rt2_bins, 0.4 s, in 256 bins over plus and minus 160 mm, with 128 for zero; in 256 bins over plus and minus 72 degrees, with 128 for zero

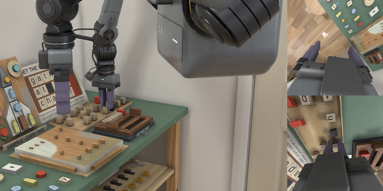R 156 -673 35, 0 0 -100, -80 59 0, 19. L 317 -46 268, 0 0 -100, 0 -100 0, 94. Base. Camera 319 927 587, -18 -94 -31, -98 19 0

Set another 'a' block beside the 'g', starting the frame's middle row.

0 128 128 145 128 128 128 255 128 128 128 128 128 128 0 128 128 128
